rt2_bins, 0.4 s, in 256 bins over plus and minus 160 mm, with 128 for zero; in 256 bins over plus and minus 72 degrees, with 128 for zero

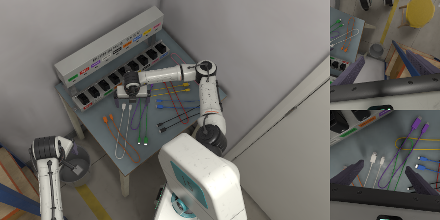R 416 -411 837, -1 -4 -100, -90 -44 2, 128. L 476 38 1158, 0 0 -100, 0 100 0, 128. Base. Camera 185 185 2254, 5 -40 -91, -93 -35 10

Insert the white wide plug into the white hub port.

0 148 135 141 121 124 118 0 128 128 128 128 128 128 0 128 128 128
